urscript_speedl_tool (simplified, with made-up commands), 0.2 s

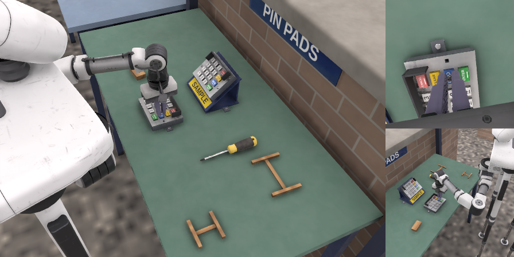R -103 853 873, 1 100 1, -89 1 -45, 8. Base. Camera 913, 1 73 68, 100 -1 0

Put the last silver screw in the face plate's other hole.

speedl(in_tool([0.063, 0.007, 0.044, 0.00, 0.00, 0.09]), a=5)
rq_move(255)
set_base([0.000, 0.000, 0.00])
